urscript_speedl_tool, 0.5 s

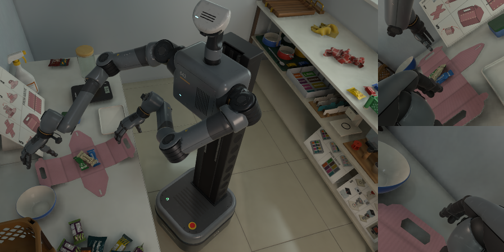R -578 1133 815, 3 100 2, -87 4 -49, 96, tips 17 -13 122, 29 106 124, 6 107 124, -18 107 121. L -217 1124 982, -9 99 -5, 87 11 49, 96, tips 17 13 122, 29 -103 124, 6 -107 124, -18 -107 121. Base. Camera 1209, 5 73 68, 100 -7 0

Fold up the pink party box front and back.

speedl(in_tool([-0.016, 0.010, 0.014, 0.20, 0.00, 0.00]), a=5) # right
rq_move(11) # right
set_thumb([0.000, 0.009, 0.002]) # right
set_index([-0.001, -0.009, 0.001]) # right
set_middle([0.000, -0.010, 0.000]) # right
set_ring([0.000, -0.008, 0.000]) # right
speedl(in_tool([0.006, -0.002, 0.004, 0.57, 0.12, 0.24]), a=5) # left
rq_move(18) # left
set_thumb([0.001, -0.017, 0.006]) # left
set_index([0.000, 0.009, 0.002]) # left
set_middle([0.000, 0.008, -0.001]) # left
set_ring([0.000, 0.005, 0.000]) # left
set_base([0.000, 0.000, 0.000])
